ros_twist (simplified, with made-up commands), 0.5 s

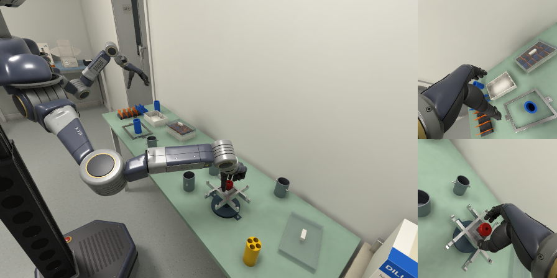R 532 -539 132, 0 0 -100, 94 34 0, 55, tips 15 12 124, 24 81 126, 6 83 126, -10 40 66, -21 39 60. L 544 302 293, 0 0 -100, -100 0 0, 96, tips 15 12 123, 21 -106 124, 4 -106 125, -13 -107 122, -28 -104 102. Base. Camera 99 -908 657, 56 65 -51, 77 -63 5

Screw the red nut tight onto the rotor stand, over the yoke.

right_twist: {linear: {x: 0.002, y: -0.001, z: -0.003}, angular: {x: 0.00, y: 0.00, z: 0.00}}
right_gripper: {position: 0.022}
right_thumb: {thumb_x: 0.000, thumb_y: 0.024, thumb_z: 0.000}
right_index: {index_x: 0.000, index_y: -0.028, index_z: -0.001}
right_middle: {middle_x: 0.000, middle_y: -0.037, middle_z: -0.001}
right_ring: {ring_x: 0.000, ring_y: 0.000, ring_z: 0.000}
right_little: {little_x: 0.000, little_y: 0.000, little_z: 0.000}
left_twist: {linear: {x: 0.002, y: -0.001, z: -0.001}, angular: {x: 0.00, y: 0.00, z: 0.00}}
left_gripper: {position: 0.096}
left_thumb: {thumb_x: 0.000, thumb_y: 0.000, thumb_z: 0.000}
left_index: {index_x: 0.000, index_y: 0.000, index_z: 0.000}
left_middle: {middle_x: 0.000, middle_y: 0.000, middle_z: 0.000}
left_ring: {ring_x: 0.000, ring_y: 0.000, ring_z: 0.000}
left_little: {little_x: 0.000, little_y: 0.000, little_z: 0.000}
cmd_vel: {linear: {x: -0.001, y: 0.000}, angular: {z: 0.000}}
